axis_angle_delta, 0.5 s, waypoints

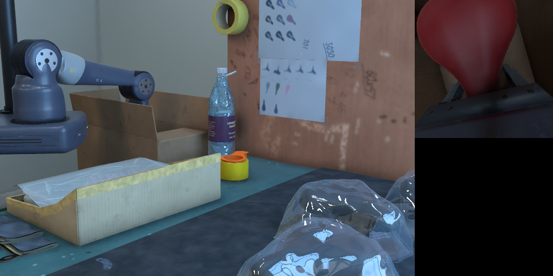R 289 331 462, -26 30 -92, 76 65 0, 85. Camera 461 -1511 1186, 5 98 -21, 100 -5 -1

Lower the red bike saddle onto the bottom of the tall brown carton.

position: 0.1 -0.3 1.6; gripper: 9.0
